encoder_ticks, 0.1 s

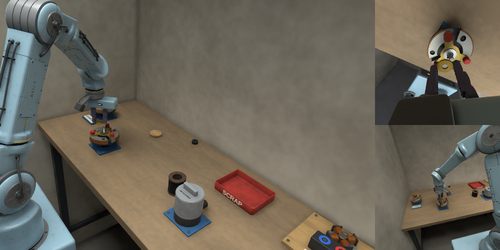R joints -20 18 16 115 -21 56 -22, 417 226 117, 0 0 -100, 71 -70 0, 28. Torso joints 431. Camera -22 -714 633, 62 64 -46, 75 -66 9
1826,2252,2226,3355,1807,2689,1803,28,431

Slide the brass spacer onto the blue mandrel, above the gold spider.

1839,2259,2220,3357,1807,2677,1789,0,431
